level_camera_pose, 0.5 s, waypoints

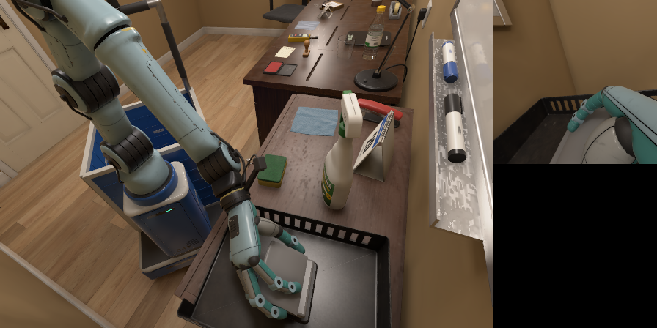R 26 482 152, 71 62 -33, -32 -14 -94, 78, tips 17 11 148, 27 85 149, 2 128 146, -17 118 144, -31 100 132. Camera 1336, -10 74 67, 99 13 0
R506621288571562467468486406078t500500500i500500500m500500500r500500500l500500500

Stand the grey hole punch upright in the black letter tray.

R504617287571562467468486406114t501482499i497538498m503518488r504517496l499519493
